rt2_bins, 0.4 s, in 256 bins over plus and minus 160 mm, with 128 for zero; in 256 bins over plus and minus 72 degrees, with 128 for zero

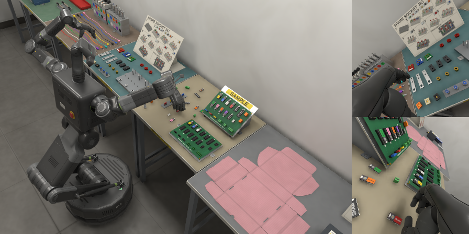R 485 -332 40, 1 -1 -100, -13 -99 1, 11, tips 18 29 106, 17 66 108, 6 44 74, -10 40 66, -22 39 59. L 361 432 237, 0 0 -100, -100 0 0, 96, tips 15 12 123, 21 -106 124, 4 -106 125, -13 -107 122, -28 -104 102. Base. Camera -560 -1250 1346, 53 47 -70, 70 -71 5

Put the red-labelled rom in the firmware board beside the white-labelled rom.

0 129 139 122 128 128 128 225 128 128 128 128 128 128 128 128 128 128 128 128 128 128 128 128 128 128 128 128 128 0 128 128 128 128 128 128 128 128 128 128 128 128 128 128 128 128 128 128
